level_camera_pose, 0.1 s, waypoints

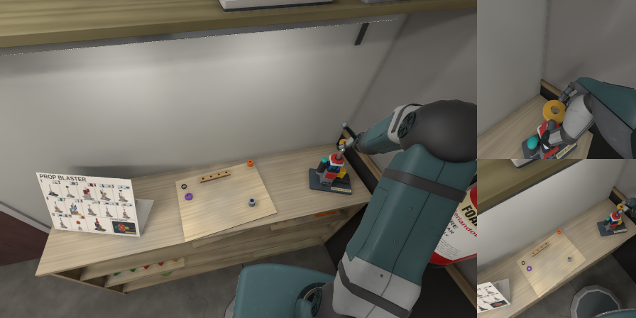R 448 643 594, -26 87 42, 87 2 49, 28, tips 16 18 107, 17 76 107, 6 45 62. Base. Head 11 51. Camera 927, 0 78 63, 100 0 0
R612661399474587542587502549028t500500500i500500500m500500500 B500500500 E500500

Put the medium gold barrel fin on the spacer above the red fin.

R613662398474587543587502549013t500504499i501495499 E497500
